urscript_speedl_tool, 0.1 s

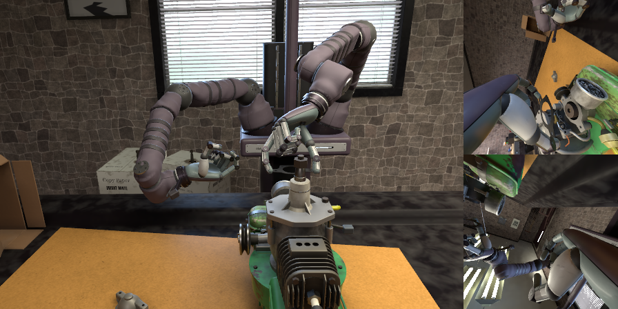R -18 299 941, 58 -81 -7, 79 53 30, 16, tips 15 19 121, 16 65 122, 7 35 79, -9 32 70, -22 32 62. L 131 288 735, -3 78 -62, 100 3 -2, 61, tips 15 11 140, 15 -94 140, 7 -36 70, -9 -35 61, -22 -34 55. Camera 1316, -1 32 95, 100 3 0

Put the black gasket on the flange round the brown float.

speedl(in_tool([-0.011, -0.022, -0.018, 0.00, 0.00, 0.00]), a=5) # right
rq_move(220) # right
set_thumb([0.000, 0.000, 0.000]) # right
set_index([0.000, 0.000, 0.000]) # right
set_middle([0.000, 0.000, 0.000]) # right
set_ring([0.000, 0.000, 0.000]) # right
set_little([0.000, 0.000, 0.000]) # right
speedl(in_tool([0.049, 0.000, 0.070, -0.02, 0.02, 0.00]), a=5) # left
rq_move(152) # left
set_thumb([0.000, 0.000, 0.000]) # left
set_index([0.000, 0.000, 0.000]) # left
set_middle([0.000, 0.000, 0.000]) # left
set_ring([0.000, 0.000, 0.000]) # left
set_little([0.000, 0.000, 0.000]) # left
